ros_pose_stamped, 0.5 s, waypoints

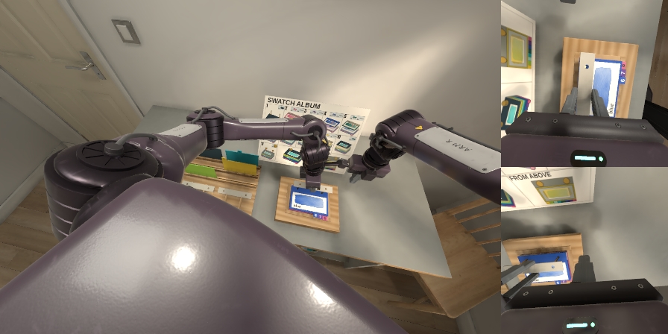R 595 -58 153, 1 0 -100, 45 -89 0, 0. L 505 48 113, 11 -23 -97, -89 -45 0, 26. Base. Head 39 58. Camera 111 44 753, 41 33 -85, 62 -78 0
right_pose: {position: {x: 0.5952, y: -0.0583, z: 0.1534}, orientation: {x: 0.973, y: 0.231, z: 0.003, w: 0.002}}
right_gripper: {position: 0.0000}
left_pose: {position: {x: 0.5045, y: 0.0484, z: 0.1127}, orientation: {x: 0.845, y: -0.519, z: 0.110, w: 0.069}}
left_gripper: {position: 0.0259}
base: {forward: 0.0000, left: 0.0000, turn_left: 0.000}
head: {pan: 0.674, tilt: 1.014}

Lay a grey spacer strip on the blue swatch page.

right_pose: {position: {x: 0.5950, y: -0.0583, z: 0.1534}, orientation: {x: 0.973, y: 0.231, z: 0.003, w: 0.002}}
left_pose: {position: {x: 0.5082, y: 0.0498, z: 0.1099}, orientation: {x: 0.845, y: -0.519, z: 0.110, w: 0.070}}
left_gripper: {position: 0.0000}
base: {forward: -0.0001, left: 0.0000, turn_left: 0.000}
